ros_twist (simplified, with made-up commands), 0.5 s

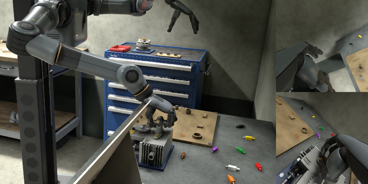R 538 -479 82, 5 3 -100, 100 5 6, 4, tips 17 32 107, 25 61 109, 6 44 74, -13 40 66. L 606 -12 363, 0 0 -100, -100 0 0, 96, tips 17 13 122, 29 -106 123, 6 -107 125, -18 -107 121. Base. Camera 523 -1417 522, -7 95 -32, 99 9 4

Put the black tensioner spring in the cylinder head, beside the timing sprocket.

right_twist: {linear: {x: -0.005, y: 0.023, z: 0.029}, angular: {x: 0.00, y: 0.00, z: 0.00}}
right_gripper: {position: 0.007}
right_thumb: {thumb_x: 0.000, thumb_y: -0.004, thumb_z: 0.000}
right_index: {index_x: 0.001, index_y: 0.002, index_z: -0.002}
right_middle: {middle_x: 0.000, middle_y: 0.000, middle_z: 0.000}
right_ring: {ring_x: 0.000, ring_y: 0.000, ring_z: 0.000}
left_twist: {linear: {x: 0.000, y: 0.000, z: 0.000}, angular: {x: 0.00, y: 0.00, z: 0.00}}
left_gripper: {position: 0.096}
left_thumb: {thumb_x: 0.000, thumb_y: 0.000, thumb_z: 0.000}
left_index: {index_x: 0.000, index_y: 0.000, index_z: 0.000}
left_middle: {middle_x: 0.000, middle_y: 0.000, middle_z: 0.000}
left_ring: {ring_x: 0.000, ring_y: 0.000, ring_z: 0.000}
cmd_vel: {linear: {x: 0.000, y: 0.000}, angular: {z: 0.000}}
